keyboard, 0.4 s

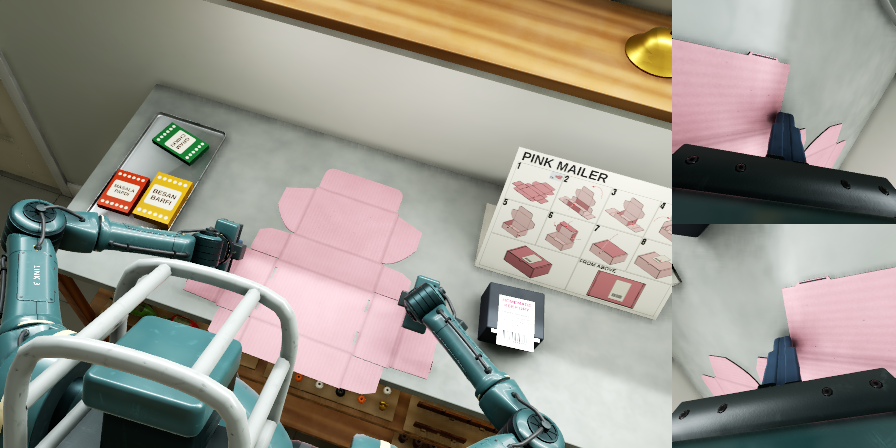R 265 1171 558, 14 90 41, -29 43 -85, 0. L -144 1168 697, 19 80 56, 26 -59 76, 0. Base. Camera 1186, 6 84 55, 100 -7 0

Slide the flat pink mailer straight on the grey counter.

R> d1 r30 w7 L> d2 r31 w5
